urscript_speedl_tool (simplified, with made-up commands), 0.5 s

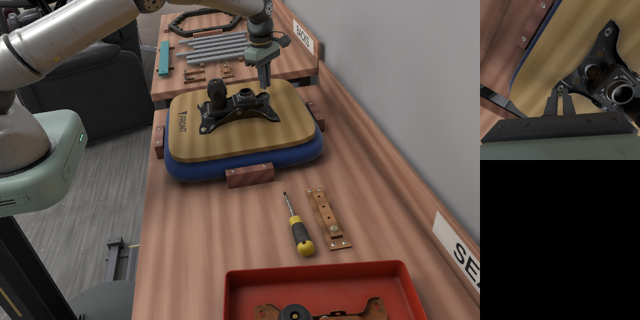R 20 502 1088, 0 100 0, -64 0 -77, 9. Base. Camera 624, -7 58 81, 99 11 0

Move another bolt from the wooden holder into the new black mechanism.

speedl(in_tool([0.000, -0.001, 0.014, 0.00, 0.00, 0.00]), a=5)
rq_move(255)
set_base([0.000, 0.000, 0.000])
